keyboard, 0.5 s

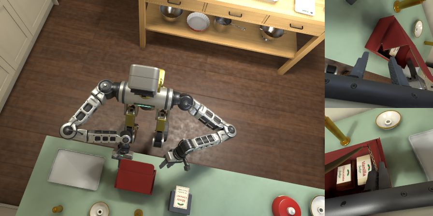R -140 1321 131, -14 64 -75, -98 3 21, 3. L 112 1263 146, -48 79 -38, -82 -55 -12, 44. Base. Camera 1428, 7 93 36, 100 -8 0

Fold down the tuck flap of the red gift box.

R> z2 L> a8 r29 w3 i12 q5 j16
